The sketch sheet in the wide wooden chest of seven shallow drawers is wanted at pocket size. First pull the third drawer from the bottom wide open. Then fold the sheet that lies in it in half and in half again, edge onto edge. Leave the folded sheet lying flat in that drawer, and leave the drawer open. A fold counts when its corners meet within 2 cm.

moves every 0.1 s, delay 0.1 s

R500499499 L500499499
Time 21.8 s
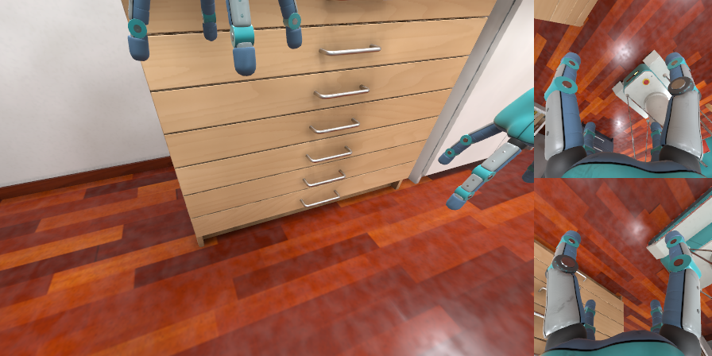C540 R573548307499600499406499466126t500427623i572500623m500572623r428500623e632455292 L488507315500600500594500535126t500573623i573500623m500427623r427500623e421464289

R500501499 L500501499
R500507499e499507502 L500508500e499506502
R501515499e499515502 L500516500e498513505
R500521499499500500500e503530497 L500522500499500500500e497520506
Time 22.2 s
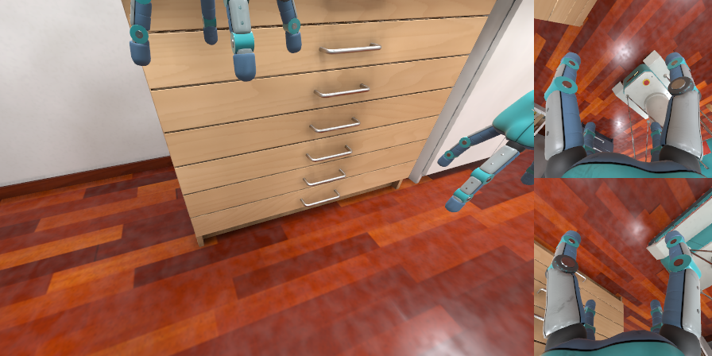C540 R573552307500600499406499466126t500427623i572500623m500572623r428500623e632458292 L488510315500600500594500535126t500573623i573500623m500427623r427500623e420466290

R498526499499499500500e512560483 L500525499e497523506
R500526499499500500500e513567478 L500523499e497522506
R504523498498501499500e506545487 L501519500e498521506
R503521497498500498500e500527499 L500517500e498520506
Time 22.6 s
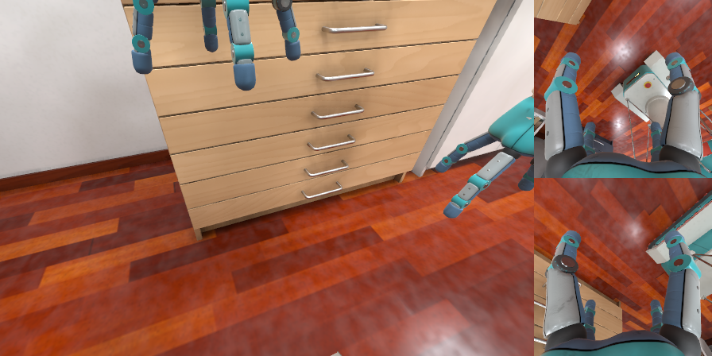C540 R580555308500600496406499466126t500427623i572500623m500572623r428500623e643473288 L495513317500600499594500535126t500573623i573500623m500427623r427500623e426467294

R501523496497500499500e499522504 L500517500e498520506
R501523495497500499500e498520505 L500517499e498520506
R502522496497500499500e498519506 L500516499e498520506
R502523495497500499500e498520506 L501516499e498519507
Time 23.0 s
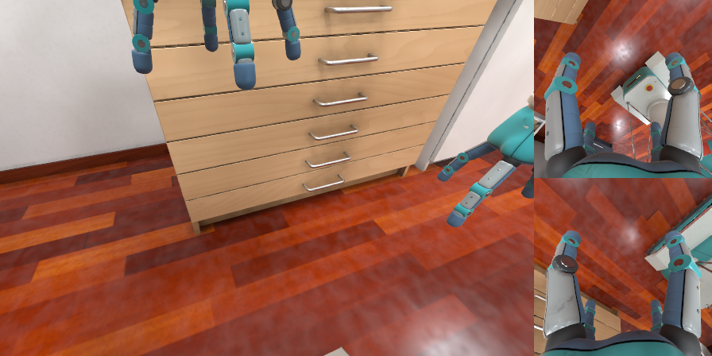C539 R574561306502600491406499465126t500427623i572500623m500572623r428500623e636477290 L488517316500600500594500535126t500573623i573500623m500427623r427500623e419472296

R502523495497500498500e498520506 L500516499e498520507
R501518496497500499500e498515507 L500512499e498518507
R501510497e498507505 L500505500501500500500e499510505
L500499499
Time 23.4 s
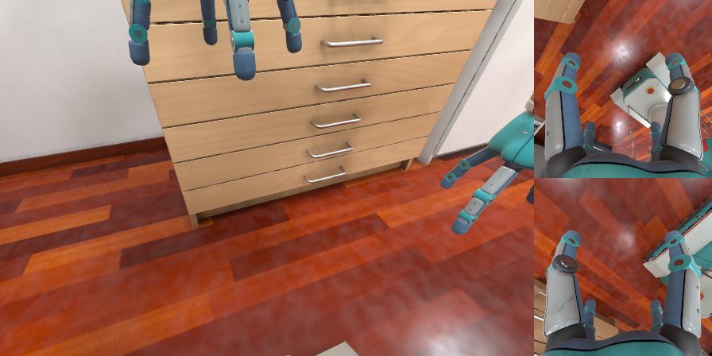C540 R575558301504599487406499466126t500427623i572500623m500572623r428500623e635472289 L488511313500600500594500535126t500573623i573500623m500427623r427500623e419467296

hold
hold
hold
R500499500 L501500500
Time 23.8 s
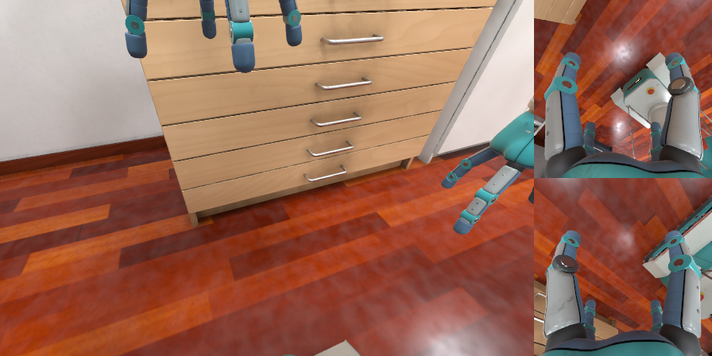C540 R575557301503599487406499466126t500427623i572500623m500572623r428500623e635470289 L488509312500600500594500535126t500573623i573500623m500427623r427500623e418465296

R498499507502499500500t500508500i492500500m500492500r508500500
R496501519505497500500t500512500i488500500m500488500r512500500
R493503531508495500500t500511500i489500500m500489500r511500500
R490504541511494500500t500509499i490500499m500490499r510500499
